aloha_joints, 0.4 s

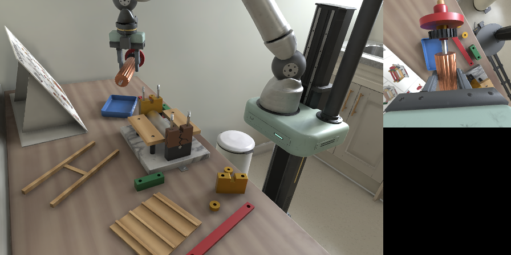R joints 41 32 17 85 -12 65 -80, 531 -278 180, -3 -1 -100, -85 52 2, 44. Torso joints 498. Base. Camera 851 637 506, -48 -72 -50, -86 51 8
[0.711, 0.566, 0.301, 1.491, -0.203, 1.138, -1.391, 0.40, 0.498, 0.000, 0.000, 0.000]

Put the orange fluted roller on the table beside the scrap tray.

[0.746, 0.741, 0.206, 1.276, -0.205, 1.161, -1.294, 0.31, 0.499, 0.000, 0.000, 0.000]
